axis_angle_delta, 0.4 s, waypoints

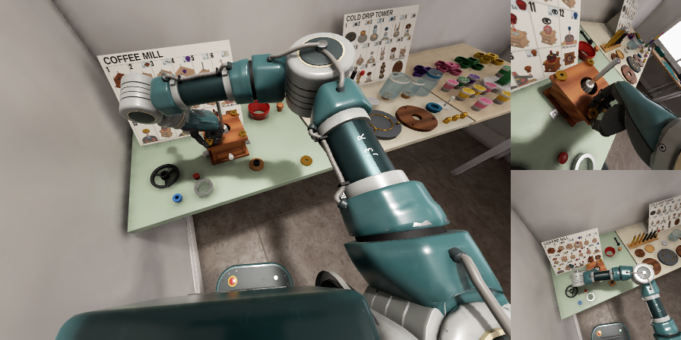R 500 114 120, 0 0 -100, 57 -82 0, 16, tips 7 31 123, 24 63 126, 4 61 124, -10 43 56, -22 42 51. Base. Camera 123 -6 517, 54 -4 -84, -7 -100 0

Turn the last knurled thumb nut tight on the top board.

position: 0.1 0.1 1.9; rotation: 0.52 -0.23 0.82 0.4; gripper: 3.4; thumb: 0.6 -1.0 0.0; index: 0.1 0.8 0.0; middle: 0.2 1.2 0.0; ring: 0.0 -0.3 0.5; little: 0.0 -0.2 0.3
